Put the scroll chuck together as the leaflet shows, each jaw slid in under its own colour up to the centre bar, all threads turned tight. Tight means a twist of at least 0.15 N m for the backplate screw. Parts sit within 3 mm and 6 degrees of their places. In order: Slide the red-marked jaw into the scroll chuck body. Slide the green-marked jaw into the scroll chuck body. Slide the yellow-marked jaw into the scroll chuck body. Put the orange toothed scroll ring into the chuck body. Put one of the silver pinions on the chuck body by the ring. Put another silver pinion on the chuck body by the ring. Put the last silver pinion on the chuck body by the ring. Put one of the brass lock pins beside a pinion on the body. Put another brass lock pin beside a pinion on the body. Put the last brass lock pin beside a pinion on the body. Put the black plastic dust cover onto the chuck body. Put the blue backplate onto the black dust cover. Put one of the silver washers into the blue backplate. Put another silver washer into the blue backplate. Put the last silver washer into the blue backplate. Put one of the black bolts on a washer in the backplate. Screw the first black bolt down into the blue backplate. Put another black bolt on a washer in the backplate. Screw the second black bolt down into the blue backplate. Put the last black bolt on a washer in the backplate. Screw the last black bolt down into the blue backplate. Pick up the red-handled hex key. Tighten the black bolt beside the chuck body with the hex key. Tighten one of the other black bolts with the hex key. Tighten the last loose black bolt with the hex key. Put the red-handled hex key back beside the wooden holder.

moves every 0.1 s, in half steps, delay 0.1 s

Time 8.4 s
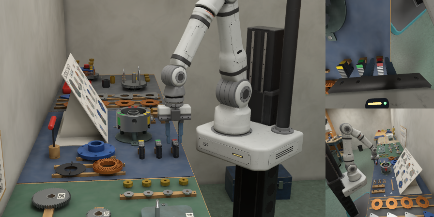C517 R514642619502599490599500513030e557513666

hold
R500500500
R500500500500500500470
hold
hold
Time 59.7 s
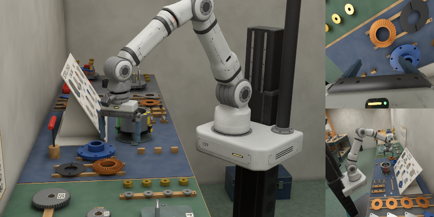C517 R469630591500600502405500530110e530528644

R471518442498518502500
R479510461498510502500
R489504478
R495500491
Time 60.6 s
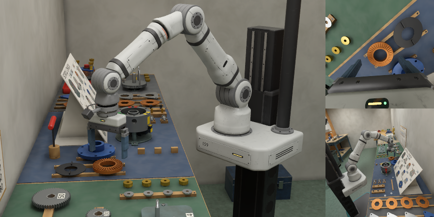C517 R462635578500600500411500545110e523537635

hold
R498510500
R496524500
R496536498
R498540498
R500534500
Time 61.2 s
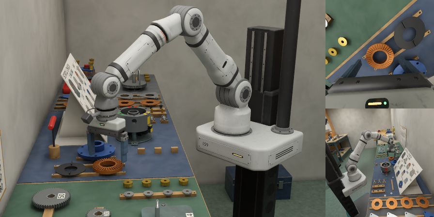C517 R461639577500600500411500545110e522539634

R500526500
R500512502
hold
hold
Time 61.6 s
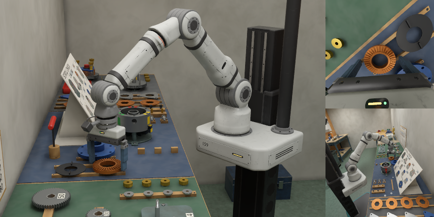C517 R461645577500600500411500545110e520541632

R500498500500500500460
R500500500500500500460
R500500500500500500460
R500500500500500500460
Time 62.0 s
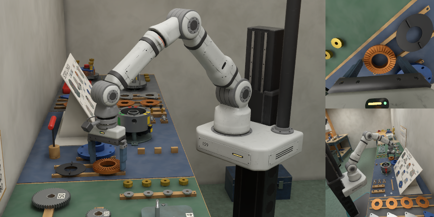C517 R461645577500600500411500545094e520541632

R500500500500500500490
R500500500500500500490
R500500500500500500490
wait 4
R500488500
R502474502500504500500
R503452510498514500500
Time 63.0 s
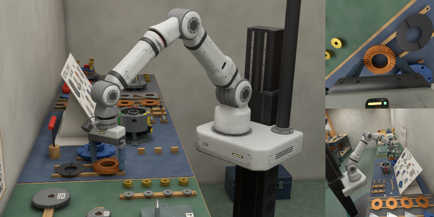C517 R461644577500600500411500545094e521541633

R505434527498524500500
R509424556500538500500
R514426580502548500500
R520434601500554500500
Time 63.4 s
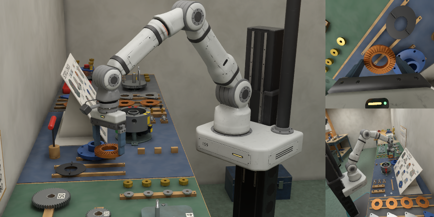C517 R463632585500600500422500563094e525534638

R520442611500556500500
R522452618500558500500
R523458620502558500500
R523464622502558500500
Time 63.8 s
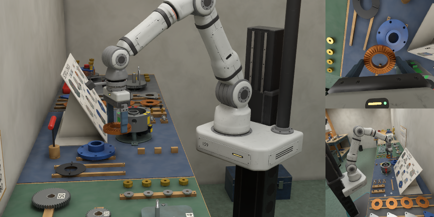C517 R467622607500600499452500588094e534523653

R523468622500558498500
R522476620500556498500
R522484616500552500500
R519492605502544500500
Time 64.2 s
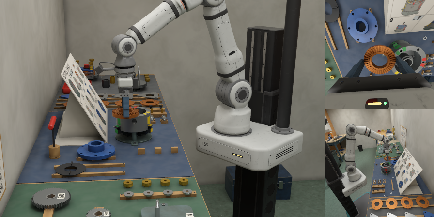C517 R472617631500600499490501600094e544516667

R519498593502536500500
R515502576502526498500
R511504562500518500500
R507502543500510500500
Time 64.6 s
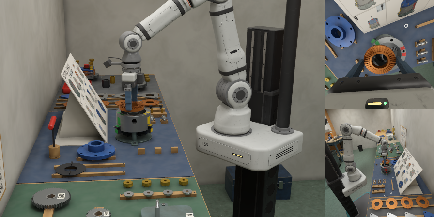C517 R476617649500600500513500599094e552513674

R505500527500506500500
R502498512
hold
hold
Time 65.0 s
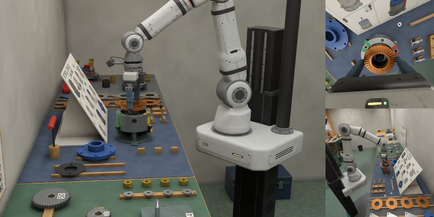C517 R476618654500600500517500598094e553513676

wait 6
R500498500
R500502500
R502506500
R502508500
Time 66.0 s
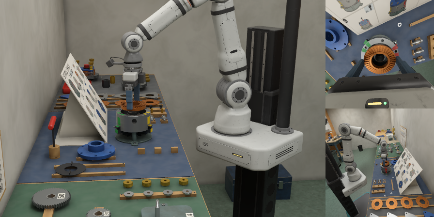C517 R476618654500600500517500599094e553513676

R500508500
R500508500
R500508502
R502508502
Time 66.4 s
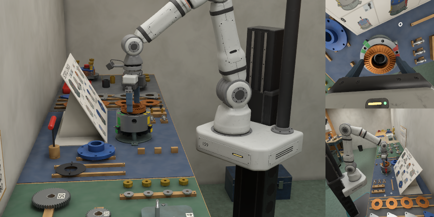C517 R476621654500600500517500599094e552513675

R502508500
R500506500
R500504500
hold
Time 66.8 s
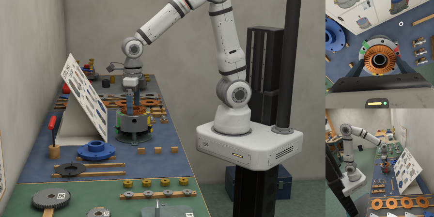C517 R476623654500600500517500599094e550514675

hold
hold
R500498500500500502510
R500498500500500502508
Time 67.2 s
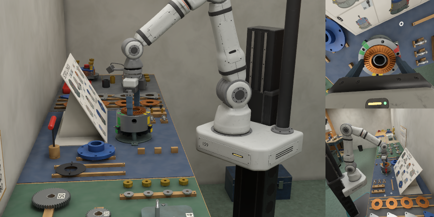C517 R476624654500600500517500599094e550514675

hold
hold
R502496502500502498460
R503484506500504500460
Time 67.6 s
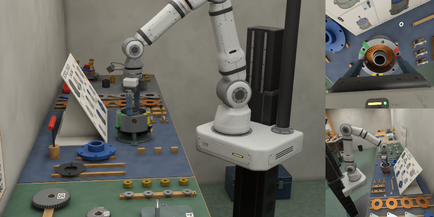C517 R476623654500600500518500598093e551514675

R510476519500514500460
R521476541500528500460
R534480567500544500461
R545486592500560500500
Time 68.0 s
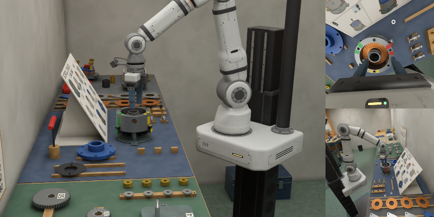C517 R479619660500600500531500595062e555513677

R553494609500572500500
R558508618500578498500
R558524616502580498500
R557542612502578498500
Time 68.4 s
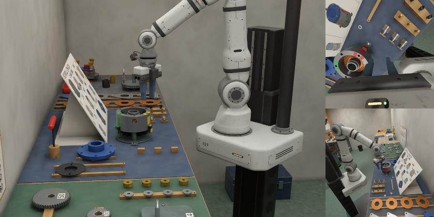C517 R490619681500600499573501569036e567511681

R550552599502572500500
R542556586502562500500
R534554569502548498500
R527548556502534498500
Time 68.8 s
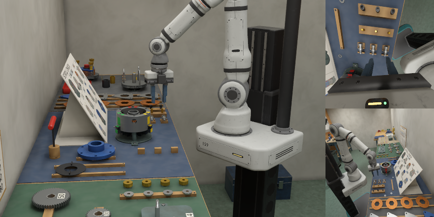C517 R500629700499600499596501528036e569511682

R521538541502522500500
R515526528502514500500
R508514515
R501506506500502500500
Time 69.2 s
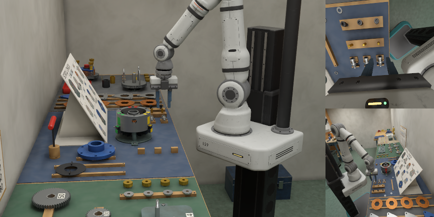C517 R504637708500600500599500513036e564511685

hold
hold
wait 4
R500510500500500500494
R500522498
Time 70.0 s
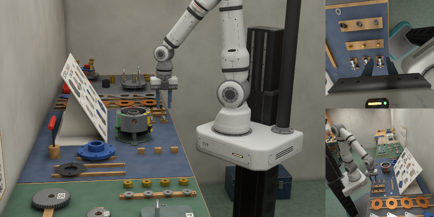C517 R504637708500600500599500513036e563511685

R500538498
R498544498
R500540500
R500526500
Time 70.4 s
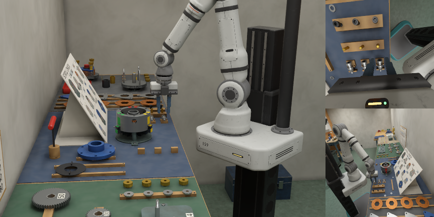C517 R504645708500600500599500513030e555513688

R500512500
hold
hold
R500500500500500500470
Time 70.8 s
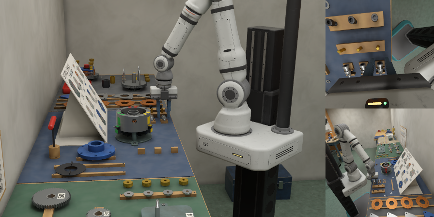C517 R504647708500600500599500513030e554513689

hold
hold
hold
hold
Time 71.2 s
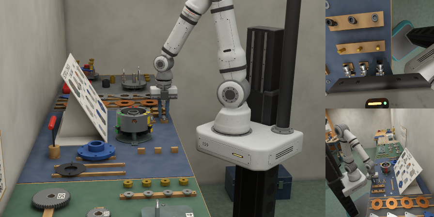C517 R504647708500600500599500513017e554513689

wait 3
R500488498500502500500
R501476494500506500500
R498468480500520500500
R496464463500536500500
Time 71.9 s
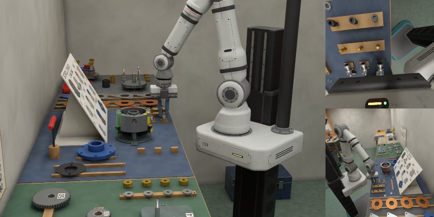C517 R504644707500600500600500510017e558512687

R493458441500554500500
R493454425500570500500
R494452417500578500500
R494452419498578500500
